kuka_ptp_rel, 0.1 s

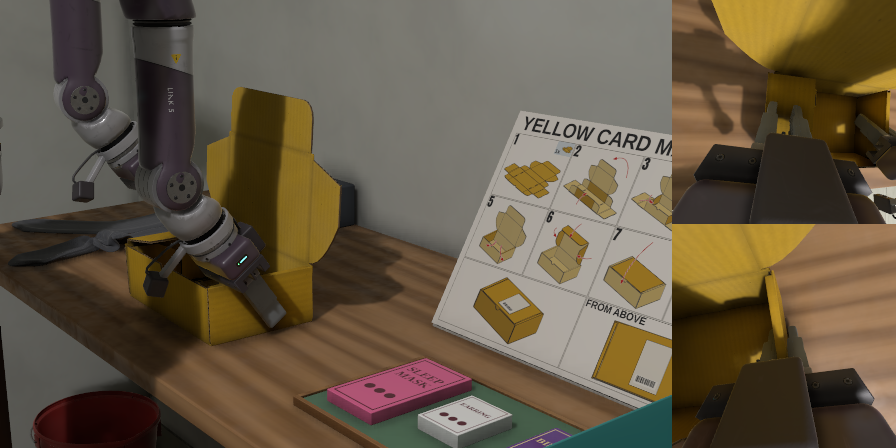R joints -23 54 39 88 25 -35 -2, 478 -68 27, 56 -2 -83, 0 -100 3, 14. L joints -2 35 44 101 -11 -37 11, 475 150 105, 58 -14 -81, -8 -99 11, 21. Torso joints 808. Base. Camera -161 -1139 475, 55 79 -26, 82 -57 -1

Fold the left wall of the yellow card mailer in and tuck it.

R: PTP_REL {A1 0.03, A2 -0.01, A3 0.01, A4 0.00, A5 -0.05, A6 0.00, A7 0.02}
R: GRIP(11.5)
L: PTP_REL {A1 -0.07, A2 0.00, A3 0.01, A4 -0.01, A5 0.23, A6 0.01, A7 -0.12}
L: GRIP(21.0)
